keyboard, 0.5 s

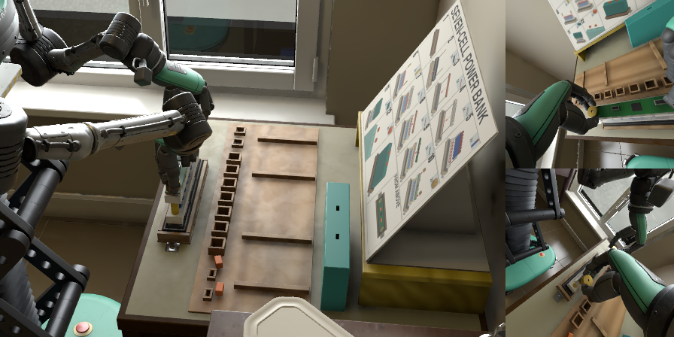R -135 792 983, 0 100 1, -28 -1 96, 17, tips 15 31 124, 24 61 126, 7 64 126, -10 40 65, -21 39 59. L -117 792 1158, 1 100 0, -96 1 -28, 19, tips 16 -29 124, 24 -63 126, 6 -62 125, -10 -40 66, -22 -39 59. Base. Camera 1714, 0 61 79, 100 0 0

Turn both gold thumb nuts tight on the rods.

R> a1 e32 x16 thumb 0 5 -2 index 0 -3 -1 middle 0 -3 -1 ring 0 0 -3 little 0 0 -2 L> r1 w2 e32 x18 thumb 0 -12 -4 index -1 7 -3 middle 0 6 -3 ring 0 0 -4 little 0 -1 -3
